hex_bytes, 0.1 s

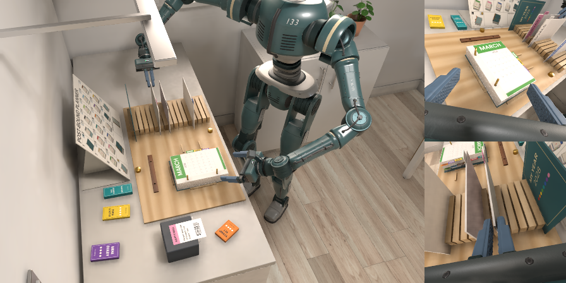R -267 1054 1387, 20 62 -76, -96 -2 -27, 9. L 86 1050 889, -79 46 39, 41 -7 91, 110. Base. Camera 1199, 1 72 70, 100 -2 0

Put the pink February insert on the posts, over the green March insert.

804808811800800800E99800800800800800800000800800800
